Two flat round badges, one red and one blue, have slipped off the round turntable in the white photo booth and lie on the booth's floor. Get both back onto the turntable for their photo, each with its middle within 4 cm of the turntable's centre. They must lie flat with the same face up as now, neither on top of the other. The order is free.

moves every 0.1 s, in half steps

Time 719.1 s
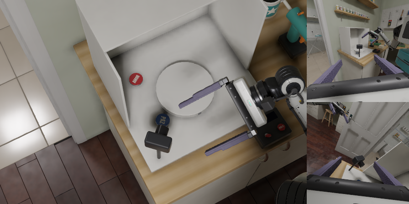C567 R518811362414541470453460579128e616836346 L458809266533518593594485470128e487830159

R500500500500500500460
R500502506499500496460
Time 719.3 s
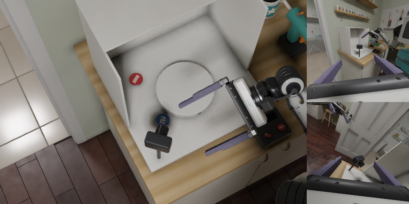C567 R518811362414542470453460579126e616836346 L458809266533518593594485470128e487830159

R499502515501500492460
R495506526502500484460
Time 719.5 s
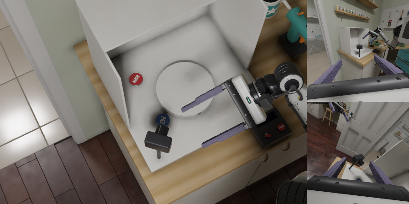C567 R518811364416545470451462578083e616834348 L458809266533518593594485470128e487830159

R494512536502500477474
R488518545501502473500
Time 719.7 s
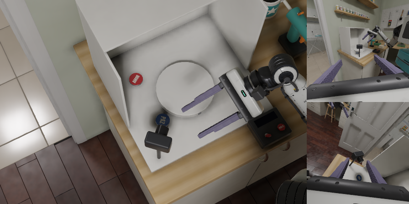C567 R517813368421553470447467578068e616829354 L458809266533518593594485470128e487830159

R484522552501502468500
R478532556499502468500
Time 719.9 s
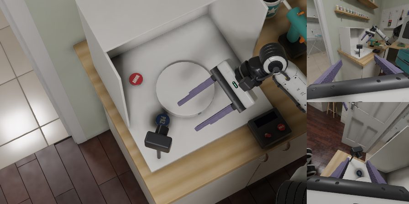C567 R515816374428563470444474578068e614822361 L458809266533518593594485470128e487830159

R472542556499502468500
R465554551498504470500
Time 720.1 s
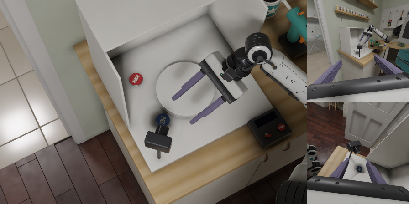C567 R512821380436571469441482579068e612814368 L458809266533518593594485470128e487830159

R460564547497504473500
R461572539495502477500
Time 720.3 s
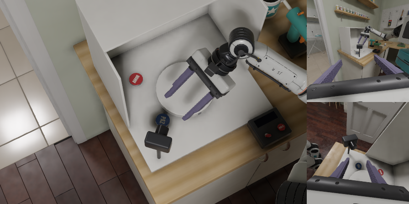C567 R507829385444576468441489580068e608807373 L458809266533518593594485470128e487830159

R462576529493502483500
R469572516493502491500
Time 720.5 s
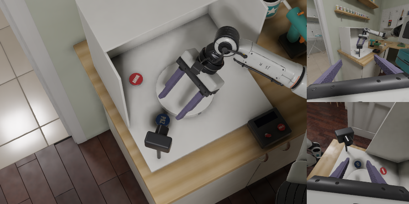C567 R504837388448579466440496580068e604802377 L458809266533518593594485470128e487830159

R476564508493502495500e487472512
R482552502494502498500
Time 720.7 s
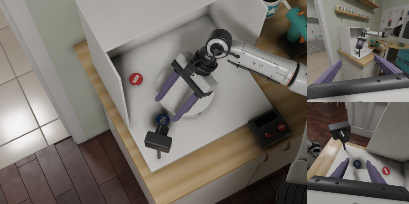C567 R501844388450579464441499580068e602798379 L458809266533518593594485470128e487830159

R487540500496502501500
R492524499
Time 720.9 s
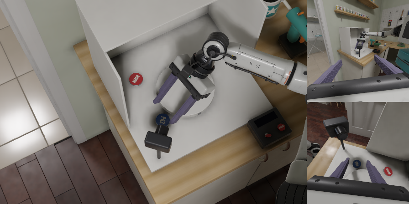C567 R500848388449578463441500581068e602797379 L458809266533518593594485470128e487830159

hold
hold
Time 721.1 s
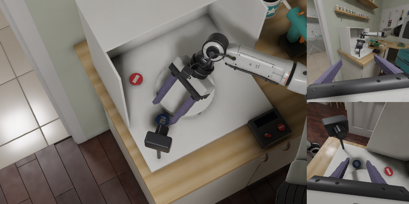C567 R500848388449578463441500581068e601797379 L458809266533518593594485470128e487830159

R499502497
R494512494498498499500
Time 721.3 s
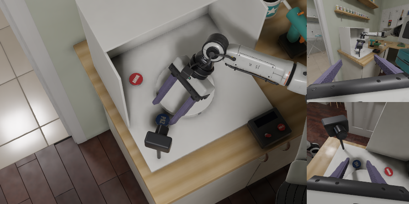C567 R500848388449578463441500581068e601797379 L458809266533518593594485470128e487830159

R489524490
R488532492499498502500
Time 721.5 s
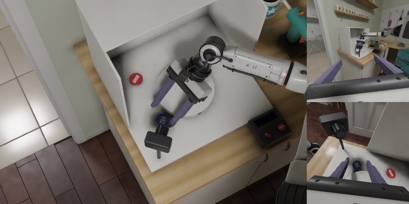C567 R498852387450578462440501580068e600795380 L458809266533518593594485470128e487830159

R492536493
R495534496
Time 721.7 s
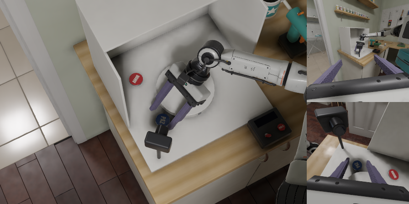C567 R497856386449577462440500580068e600794380 L458809266533518593594485470128e487830159

R496530499
R498522499
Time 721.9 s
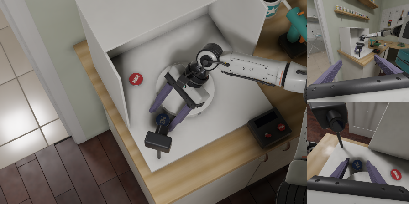C567 R497859386449577462440500580068e599794381 L458809266533518593594485470128e487830159

R500514500
hold
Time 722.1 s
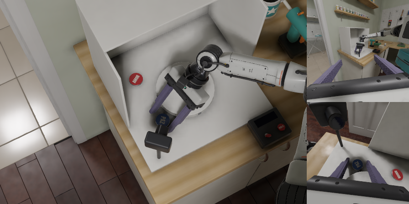C567 R497860386449577462440500580068e599794381 L458809266533518593594485470128e487830159

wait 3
R500500500500500500460
R500500500500500500460
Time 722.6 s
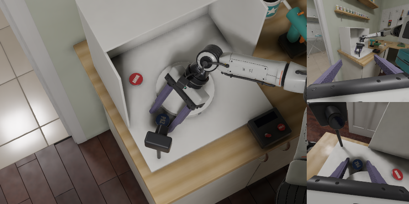C567 R497860386449577462440500580068e599794381 L458809266533518593594485470128e487830159

R500500500500500500460
hold
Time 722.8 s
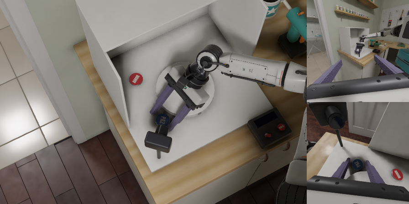C567 R497860386449577462440500580051e599794381 L458809266533518593594485470128e487830159

R500500500500500500460
R500500500500500500460
R500500500500500500490
R500500500500500500490
R500500500500500500490
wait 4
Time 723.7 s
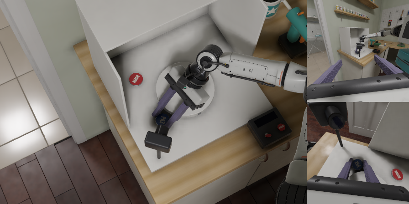C567 R497860386449577462440500580042e599794381 L458809266533518593594485470128e487830159

R499484497
R495468496
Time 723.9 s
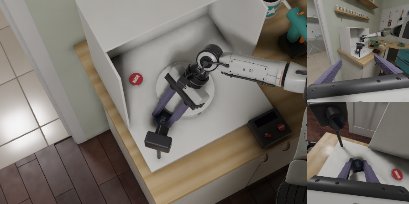C567 R497859386449577462440500580042e599794381 L458809266533518593594485470128e487830159

R495456496500508500500
R495452502500518500500
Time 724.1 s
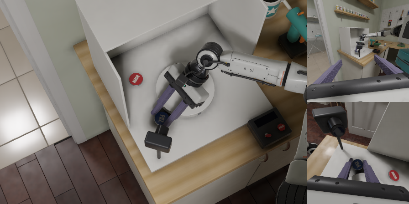C567 R496854385448577463442500582042e600795380 L458809266533518593594485470128e487830159

R499462508500526500500
R502474513500532500500
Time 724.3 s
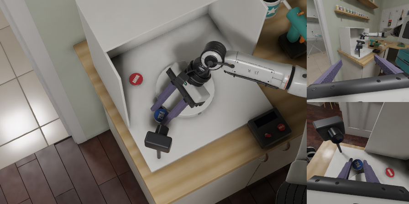C567 R496849386445577469450500587042e603798378 L458809266533518593594485470128e487830159

R505484517500534500500
R504490518500534500500
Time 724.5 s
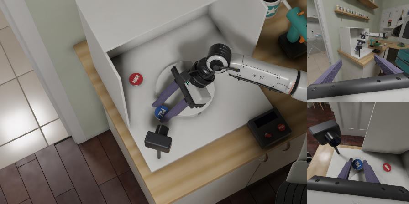C567 R497847388441577476462500593042e606802376 L458809266533518593594485470128e487830159

R505492521500534500500
R507494522500534500500
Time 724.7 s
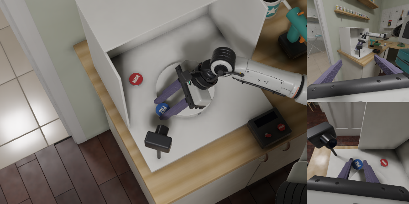C567 R497846390439577484475500597042e608804374 L458809266533518593594485470128e487830159

R507494522500534500500
R509496522500534500500e517504489
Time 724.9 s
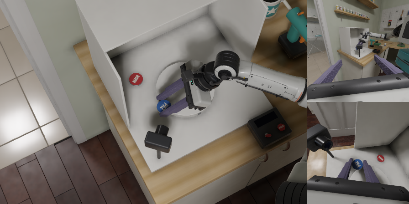C567 R498846393437577492488500599042e610806373 L458809266533518593594485470128e487830159

R508498524500534500500
R510500525500534500500
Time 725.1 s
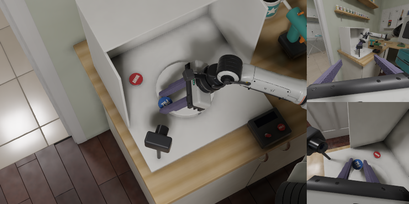C567 R499846396436577501501500600042e612806371 L458809266533518593594485470128e487830159

R511500527500536500500
R511500529500536500500
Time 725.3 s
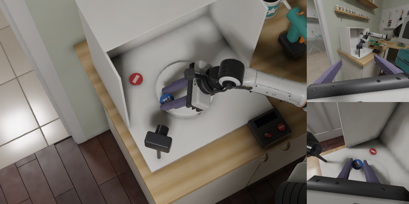C567 R500846399437577509515500599042e613807370 L458809266533518593594485470128e487830159

R513502530500534500500
R515506531500534500500
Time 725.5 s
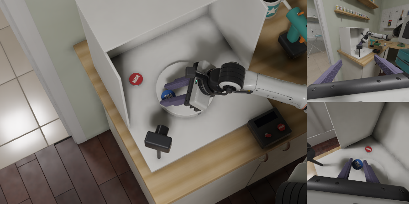C567 R502846402439577518527500596042e614808370 L458809266533518593594485470128e487830159

R516508531500534500500
R516506531500532500500
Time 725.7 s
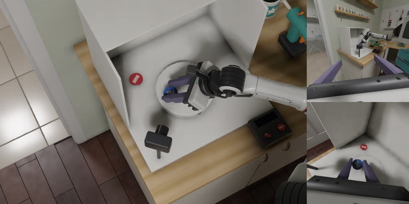C567 R504846405442577525540500592042e614808369 L458809266533518593594485470128e487830159

R516508533500530500500
R515510531500526500500
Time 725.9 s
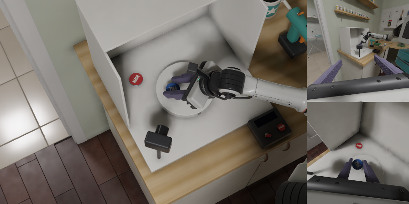C567 R505847409445577532550500587042e614809369 L458809266533518593594485470128e487830159

R515512531500524500500e499494504
R515514529500520500500
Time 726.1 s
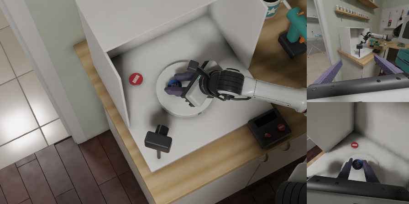C567 R507849412448577537558500582042e614808369 L458809266533518593594485470128e487830159

R514520526501512498500
R513522524501508498500
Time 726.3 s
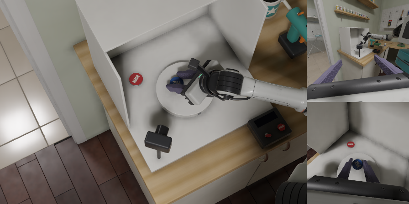C567 R509851415450577539562500578042e614808369 L458809266533518593594485470128e487830159

R507520515
R504516508
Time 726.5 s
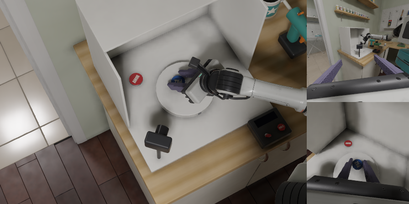C567 R509853417451577540564500577042e614809369 L458809266533518593594485470128e487830159

R502510501
hold
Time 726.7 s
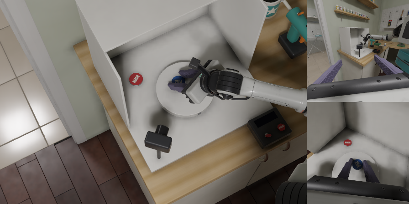C567 R510854417451577540563500577042e614809369 L458809266533518593594485470128e487830159

hold
hold
R500500500500500500526
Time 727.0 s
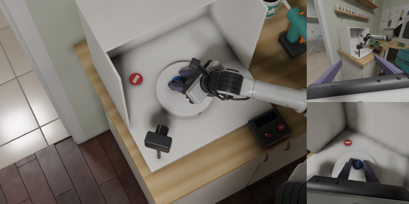C567 R510854417451577540563500577042e614809369 L458809266533518593594485470128e487830159

hold
hold
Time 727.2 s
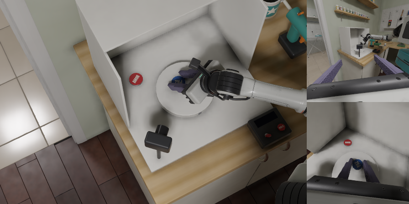C567 R510854417451577541563500577044e614809369 L458809266533518593594485470128e487830159

hold
hold
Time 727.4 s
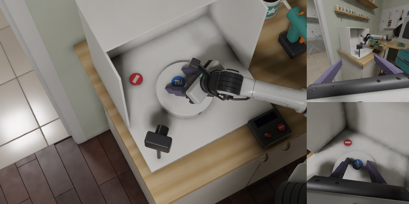C567 R510854417451577540563500577068e614809369 L458809266533518593594485470128e487830159

hold
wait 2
R494482500
